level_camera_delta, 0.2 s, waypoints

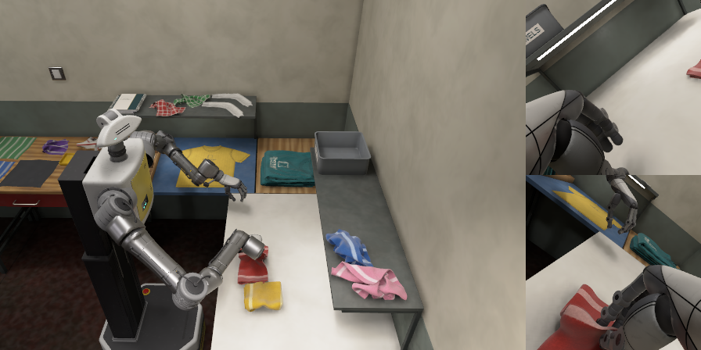R -47 1408 1258, 1 99 16, 3 -16 99, 2, tips 17 39 135, 30 54 135, 8 60 137, -11 53 132. L -130 1382 1611, 25 97 -4, -95 25 17, 28, tips 15 -29 134, 25 -73 136, 6 -73 135, -11 -73 131. Base. Camera 1485, 0 61 80, 100 0 0

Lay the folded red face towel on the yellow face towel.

R501475486513500500498t504535484i491485493m498487493r500500499 L500500500500500500501t500500500i500499500m500500500r500501500 B500500500
